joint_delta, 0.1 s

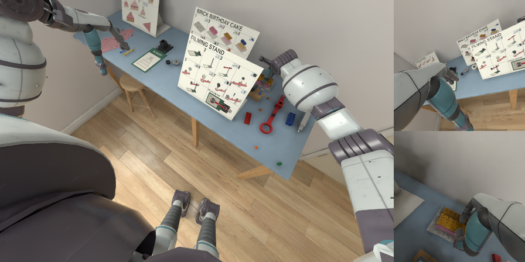R joints 74 29 -61 71 27 -64 65, 913 -197 40, 3 8 -100, 93 -36 0, 7, tips 24 38 133, 27 76 136, 8 56 78. L joints 16 57 30 136 61 -96 24, 493 449 345, 0 0 -100, -100 0 0, 119, tips 21 14 152, 30 -130 154, 6 -130 154. Torso joints 495. Base. Camera 162 19 679, 39 13 -91, 31 -95 0

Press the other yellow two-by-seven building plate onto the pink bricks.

R498497500493497505500493t500505498i501495498m500500500 B500500500
